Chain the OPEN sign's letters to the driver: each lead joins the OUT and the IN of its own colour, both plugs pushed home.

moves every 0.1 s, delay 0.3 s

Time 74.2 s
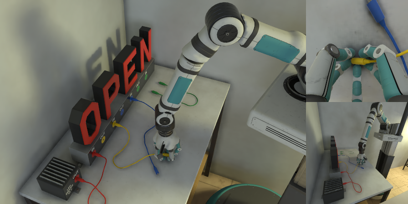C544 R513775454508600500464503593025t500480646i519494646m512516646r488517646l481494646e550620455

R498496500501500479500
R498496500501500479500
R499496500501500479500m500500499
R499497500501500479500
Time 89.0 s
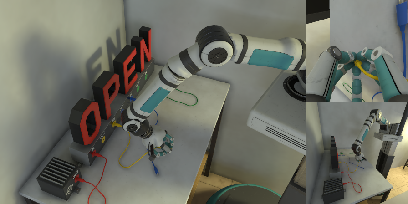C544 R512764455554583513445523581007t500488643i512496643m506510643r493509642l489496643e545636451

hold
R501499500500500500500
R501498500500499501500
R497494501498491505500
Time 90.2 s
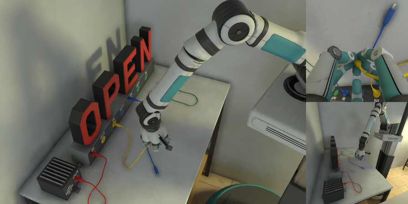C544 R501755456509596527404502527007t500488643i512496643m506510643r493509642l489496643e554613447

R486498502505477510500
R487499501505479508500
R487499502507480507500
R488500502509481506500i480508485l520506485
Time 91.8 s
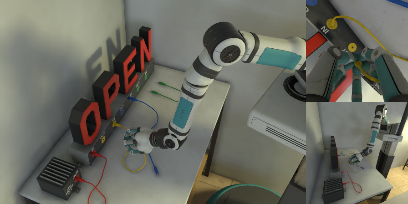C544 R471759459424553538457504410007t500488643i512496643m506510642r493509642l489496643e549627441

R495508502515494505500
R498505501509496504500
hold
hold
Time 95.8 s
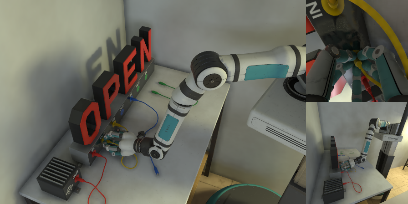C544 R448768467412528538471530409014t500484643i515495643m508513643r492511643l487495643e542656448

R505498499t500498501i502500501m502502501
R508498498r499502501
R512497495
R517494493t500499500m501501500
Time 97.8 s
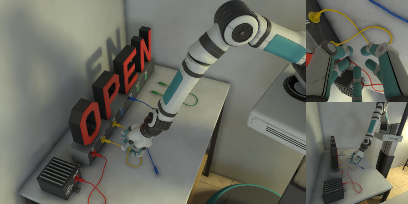C544 R476754450456587522477513404035t500474646i524492646m515521646r485520646l477492646e555612444

R527501482496501492500t500501500i499500500m500499500r500499500l500500501
R521501487499501491500t500501500i498501500m499499500r501498500l501501500
R516502490499501490500t500507497i489503495m493491495r507491495l510503495
R512502492498501490500t500499501i501500501m500501501r500501501l499500501
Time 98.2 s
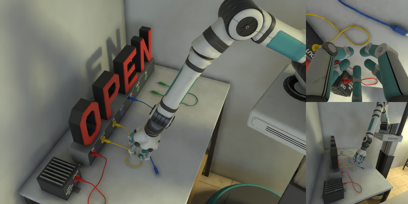C544 R485754443466593512477504403028t500478645i520494645m513517645r488517645l480494645e558608445

R511502493496502489500t500502499i496501498m498497498r502497498l504501498
R511501493494502489500t500496502i507498503m504505503r496505503l494498503
R511501494493502490500
R510502494492502490500
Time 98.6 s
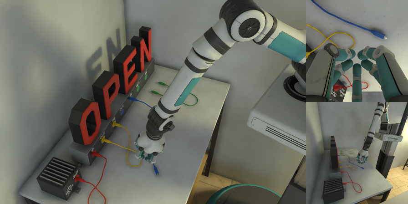C544 R491755439480598510476506403021t500480645i516495644m510514644r490514644l483495644e558608443

R510503493491502490500i502499501
R510502493492502492500
R507500496495501495500
hold
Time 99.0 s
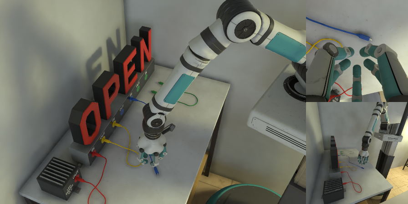C544 R496756435496600500473499404028t500477646i521493646m513518646r487517646l479493646e556610445

hold
hold
R506513503
R509527505499500501500
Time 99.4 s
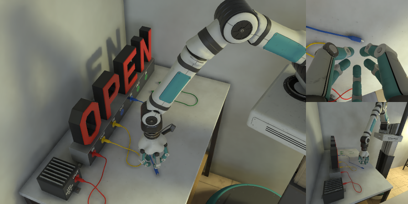C544 R498757434503600494472495404029t500477646i521493647m513518646r487518646l479493646e555611446

R509530505
R507526504
R504520502
R502514501
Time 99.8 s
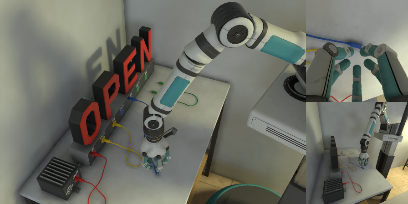C544 R500765435503600493472494404029t500477646i521493647m513518646r487518646l479493646e553615447

R501508500
R502505499
R502504499
R502504499t500501500i499501500r501499500l501500500
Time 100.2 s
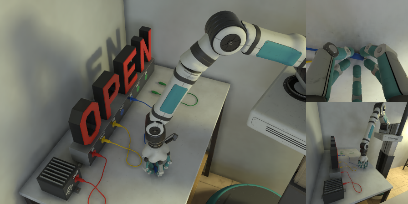C544 R501773436502600493472494404029t500477646i521493647m513518646r487518646l479493646e550621447

Ri497501499m498497499r502498499l503501499
Rt500501500
Rt500501500i497501499r501498499
R501499500498500500500
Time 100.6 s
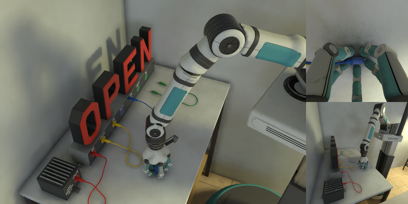C544 R501775435502600493472494404029t500478646i521493647m514519646r487517646l479493646e549623446

R501498501493500498500t500501500
R501497502488500495500r501499500
R500497503482500494500t500501500m499499500l501500500
R500496504478500493500
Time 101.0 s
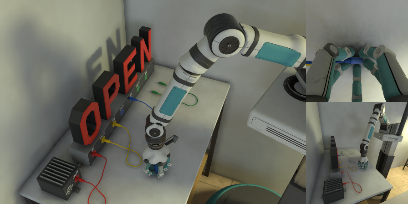C544 R501775435503600491472492404025t500479646i518494646m512516646r489515645l481494646e549623447

R500496504475500492500i499500500
R499496504473500491500t500501500m499499500l502500500
R499496504473500491500l501500500
R500496504475500491500
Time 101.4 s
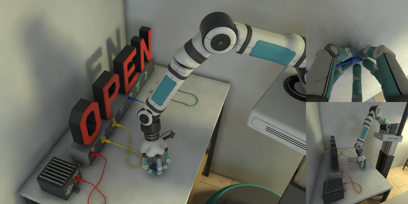C544 R501774436513592464470469410023t500480646i518494645m511516646r489515646l482494646e547627456

R501497503484499495500i501500500
Rr499501500l499500500
R502499500499500500500
Rm501501500
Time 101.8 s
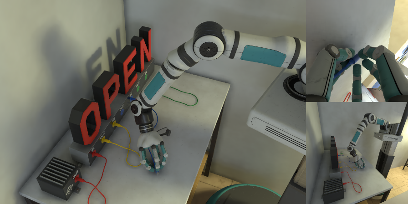C544 R501772437524570433464442427022t500480646i517494645m511515646r490515646l482494646e544643469

hold
R501499500
hold
Rt500499500i501499500r499501500l499500500
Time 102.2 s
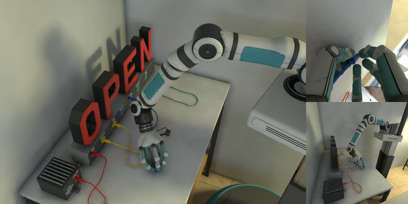C544 R501772436525568431464440428023t500480646i518494645m511515646r489515646l482494646e544646471

Ri502499501m501501501r499501501
Rl499499501
Rt500501501i500500501m500500501l501500501
Rt500503499i496501498m497496498r503497498l504501498
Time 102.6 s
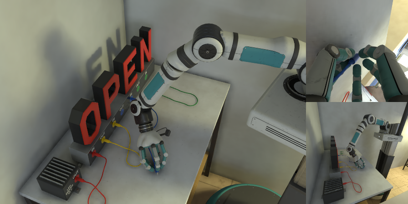C544 R501772436525568431464441428024t500480646i518494646m512516646r488516646l481494646e544646471

R501498500t500511494i484505491m490486491r510487491l516505491
Rt500502499i499501499m499498499r501499499l502501499
Rt500504499i495502498m497496498r503496498l506502498
Rt500506497i491503495m494493495r504494496l510503494
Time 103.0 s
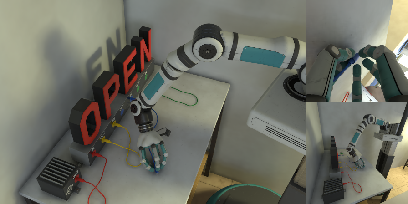C544 R501772436525568431464441428021t500481646i517494645m511514646r489515645l483494646e544646471

Rt500510495i487504493m492489492r507490493l514504492
Rt500509494i487504491m492488491r507490492l514504490
Rt500509495i487504492m492488491r508490493l515504491
R502498500t500509494i486504490r508490492l515504490
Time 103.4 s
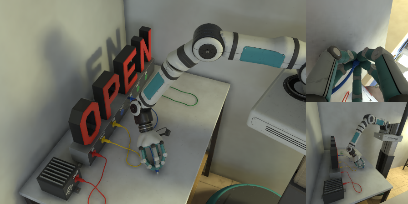C544 R501772436525568431464441428010t500486644i512496643m507510643r493510642l488496643e544645471

R502496501501501500500m491488490r508489492
R501489502504505500500t500510494i485505490l516504490
R500481503508509499500m490487489r508488491l516504489
R501477507510512499500l517505489
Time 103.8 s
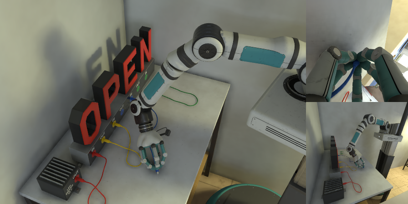C544 R501772436525568431464441428008t500487643i511496643m507509643r494509642l488497643e544645471

R501477510512515499500t500512493i483506488m490486488r509487489l518505487
R500480515514518500500t500513492i481506487m489484487r510486488l520505486
R499482518515521500500i481506486m488484486r511485488
R498484521515523500500
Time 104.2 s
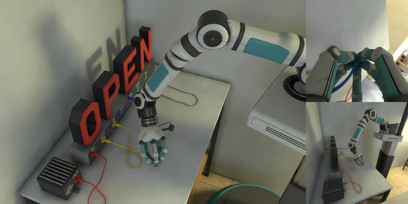C544 R500764439515576437452450428008t500487643i511496642m507509643r494509642l488497643e546633470

R497486523516524501500
R497488525519524502500
R497491525520523502500
R497493523518522504500
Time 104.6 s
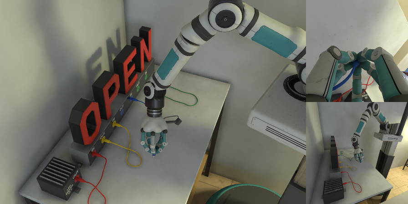C544 R499757448497589454429466438007t500487643i511496642m506509642r494509642l488497643e553616469

R497495523516521506500
R497497523513522510500
R497499522510522513500
R499499519507517511500t500514491i480507486m488483486r511484487l521506485
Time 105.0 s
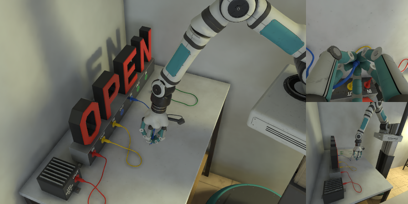C544 R496754460481597484412476459007t500487643i511496642m506509642r494509642l488497643e559606465

R501500511503509508500
R502501507501506506500
R502501506501506506500
R501500507501506506500
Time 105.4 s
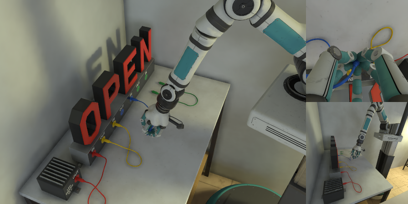C544 R494753469464593504408465481007t500487643i511496642m506509643r494509642l489497643e560603463

R501500508501506506500
R500500513499510510500
R498501518496515514500
R497502521492518517500
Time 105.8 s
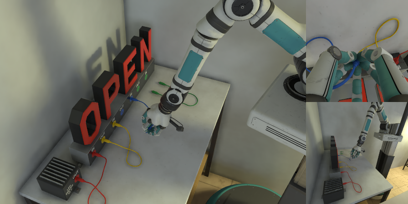C544 R493754472456590509410458489007t500487643i511496643m506509643r494509642l488497643e560603463

R497503522488518519500
R497503523488518520500
R496505523489518520500
R495506523491518520500
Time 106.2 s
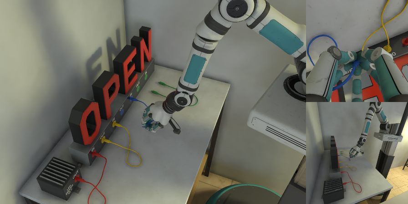C544 R491754480441579514422439513007t500487643i511496643m506509643r494509642l489497643e558606466

R495507524492518520500
R495508522492516520500
R495509520493514520500
R495510517494513519500
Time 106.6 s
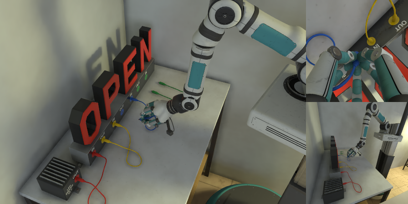C544 R488757490424561521451424542007t500487643i511496643m506509643r494509642l488497643e553616473

R495510514494511518500
R495510510494508516500
R496510507495506513500
R498506504498504508500
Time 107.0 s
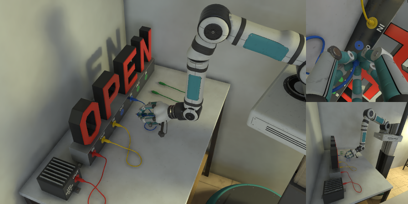C544 R485761499415541532484420558007t500487643i511496643m506509643r494509642l488497643e548632477

hold
R501498500500500500500
hold
R502499500
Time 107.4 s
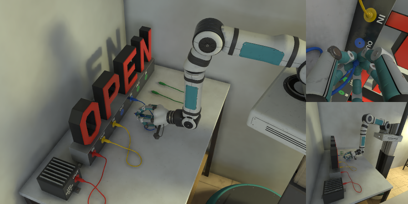C544 R483764502412529537502423563007t500487643i511496643m506509643r494509642l488497643e545644477

R500500500
R492504504500499501500
R483509508501497502500
R481510509501497503500
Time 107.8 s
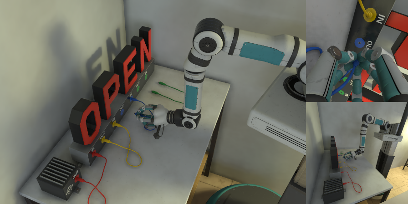C544 R483764502412529537501423564007t500487643i511496643m506509643r494509642l488497643e545644477

R483508508501497503500
R486503507
R488500506
R491499504
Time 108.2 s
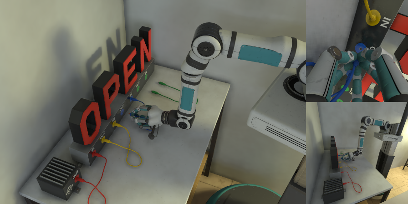C544 R475768505410526534502422563007t500487643i511496643m506509643r494509642l489497643e545650479

R494499503
R496498503
R497499502
R496499502
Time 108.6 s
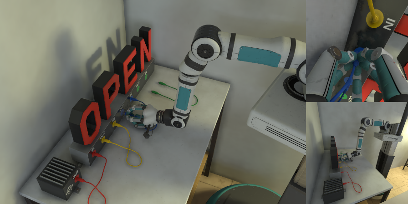C544 R470769507409525534502422562007t500487643i511496643m506509643r494509642l489497643e545653481

R496499502
R495499503
R493499504
R491499504
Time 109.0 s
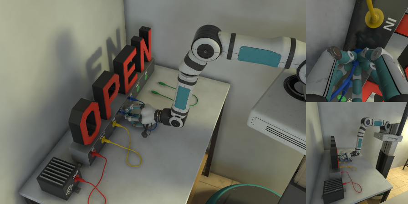C544 R468768508409525534502422562007t500487643i511496643m506509643r494509642l488497643e545653481

R489499505
R490499505
hold
hold
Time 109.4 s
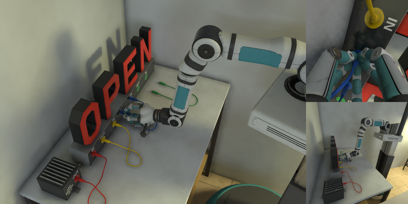C544 R466768508409525534501422562007t500487643i511496643m506509642r494508642l488496643e545654481

R496499502
R500499500500500500500
R501499500
R501499500m488484486r511485487
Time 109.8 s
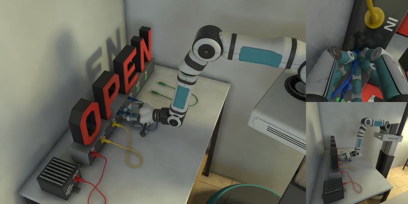C544 R466768509409525533501422562007t500487643i511496643m506508642r494508642l488496643e545654481

R501499500t500508495i488504491m492490491r507491492l514504491
Rt500497500i502500499m501502499r498502500l499499499
R501499500t500489503i512496504m508511504r492511504l489496503
Rt500487503i513496504m509512504r491512505l487495504
Ri512496504m508511504r492511504l487495504
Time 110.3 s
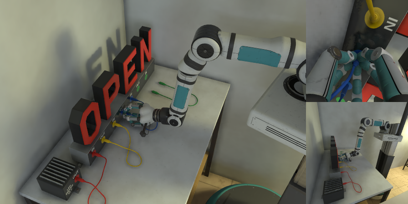C544 R466768508409525533501422562007t500487643i511496643m506509643r494509642l488497643e545653481

R502499500t500496501i505498502m503505502r497505502l490497503
Rm501501501r499501501
hold
R505500499r500499500l499499500
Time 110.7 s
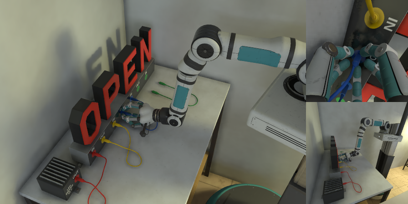C544 R466768508409525533501422562033t500476646i523493646m514520646r486520646l477492646e545653481

R508500497l500499500
R514498495l501499500
R518495493
R519487492l502500499
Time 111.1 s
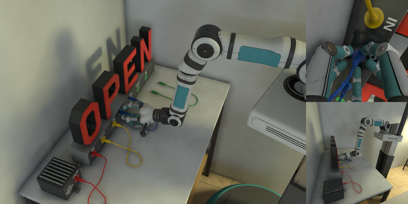C544 R467768508409526533501422562036t500475647i525492647m515521647r485521647l472492648e545653481

R518480494499500499500l502501499
R515475505496500494500l503501499
R512476516493501487500
R511480525492501483500
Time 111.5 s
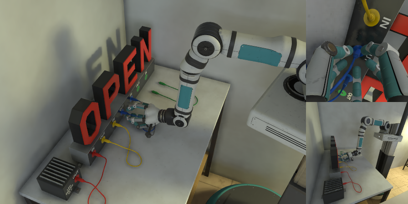C544 R473766505409526533501422562036t500474647i525492647m515521647r485521647l473491647e545649480

R513484529491501481500
R515488532492502479500
R515490533493503478500
R516493534494504477500
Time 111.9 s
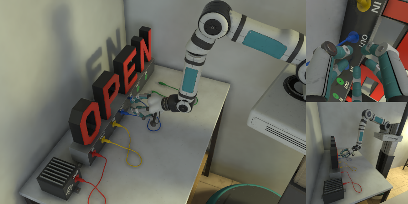C544 R479757511415543531489428569036t500474647i525492647m515521647r485521647l475492647e551630485

R516495535494504477500t500502500i497501500m498498500r502498500l501501500
R516497535493504477500t500502499i496502498m498497498r503497498l502501499
R516499535492504478500t500509496i487504494m492489494r508489494l512504495
R515500530493504482500t500502500i499501500m499499500r501499500l502501500
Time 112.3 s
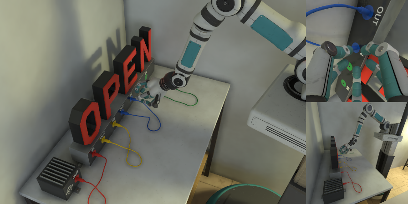C544 R486754526436571528471443577036t500474647i525492647m515521647r485521647l476492646e561614491

R513501525493503486500t500505498i493502497m496494497r504494497l507502497
R511500524492502488500t500497502i505499503m503504503r497504503l496499503
R512502526491502487500i504499502l497499502
R514504529490503487500
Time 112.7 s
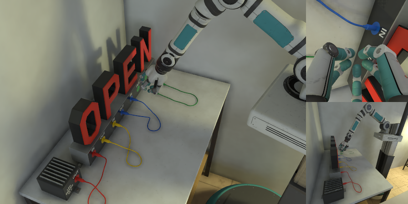C544 R492754540463590523460463584021t500480644i517495644m510514644r490514644l482494644e565613497

R513505529491503488500
R512505524492502489500
R508503514495501493500
R504501505
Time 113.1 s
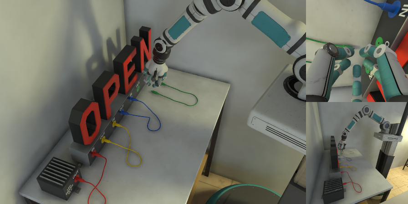C544 R498755551482598511458483589028t500478646i520494646m513517647r487517646l479493646e566619504

R502499500
hold
R501500499
R500510496
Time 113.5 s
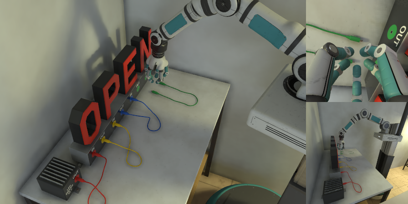C544 R501757558493600503459494591029t500477646i521493647m513518647r487518647l479493646e565626509

R500523491501500499500
R500528490
R500527493
R501521497500499500500
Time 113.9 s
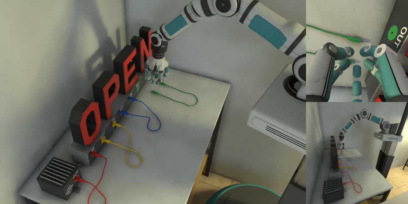C544 R501759558493600503459494591029t500477646i521493647m513518647r487518647l479493646e565628509

R501515499
R500509500
R501505500
R501504500
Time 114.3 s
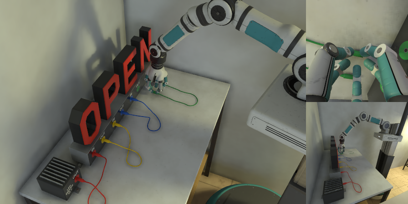C544 R501771554494600504458494591029t500477646i521493647m513518647r487518647l479493646e562636509

R500504501t500501500i499500500r501499500l501500500
R501503500i497501499m498497499r502498499l502501499
R501501500t500502499m497496498r502497498l503501498
Ri497501499l503501499
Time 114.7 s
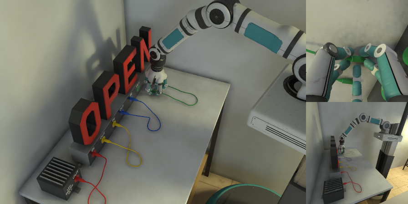C544 R500774555494600504458494590030t500477646i521493647m514519647r487518647l479493646e561638509

R501499500501500501500
R502498500504500504500t500501500
R503496499507499509500
R503496499509499512500
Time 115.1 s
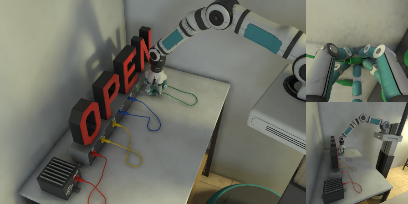C544 R500775555494600504458494590024t500479646i519494646m512516646r489515645l481494645e561640509

R503496499510500512500
R503496499510500512500
R503497498510500513500
R503497498509499514500
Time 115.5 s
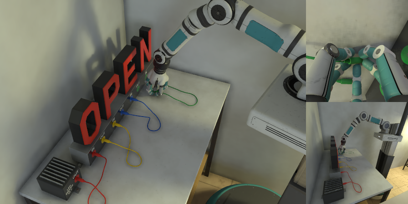C544 R500774555483598513459481589023t500479646i518494646m511515645r489515645l482494646e562633508

R503498498509499514500
R504498499508500514500
R504498500506500516500
R504498500504499517500
